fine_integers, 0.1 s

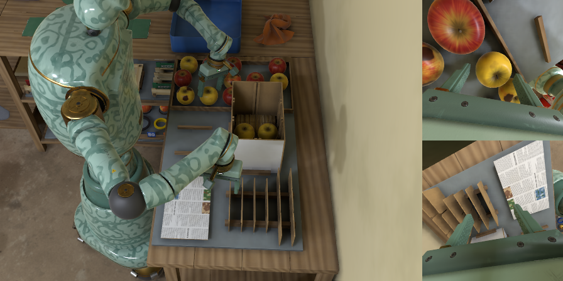R 449 -318 203, -1 1 -100, -99 17 1, 78. L 382 203 71, -18 -20 -96, -71 -65 27, 84. Base. Camera 483 -1120 1454, -5 61 -79, 100 5 -2
44897,-31790,20307,-20267,24001,158,7808,38246,20332,7100,26390,-11602,-1282,8361,0,0,0

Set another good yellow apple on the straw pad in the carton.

44904,-31797,20306,-20266,24001,158,7808,37835,19958,5157,26396,-11589,-1246,8361,0,-1,0
